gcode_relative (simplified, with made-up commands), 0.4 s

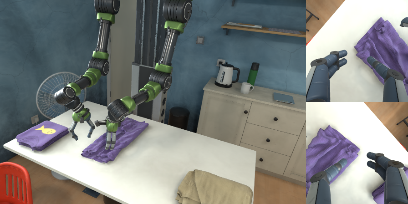R 517 -77 117, 14 10 -99, 74 -67 3, 47, tips 0 -33 145, 12 32 146, -12 31 146. L 503 77 118, 14 -11 -98, -74 -67 -3, 48, tips 0 33 146, 12 -32 147, -12 -32 147. Base. Camera 1263 630 798, -83 -36 -42, -42 90 7

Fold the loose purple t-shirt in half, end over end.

T1 G91 G1 X-0.7 Y0.3 Z-30.6 A0.0 B0.0 C0.0 S47.3
T2 G91 G1 X-0.3 Y-0.4 Z-31.3 A0.0 B0.0 C0.0 S47.8
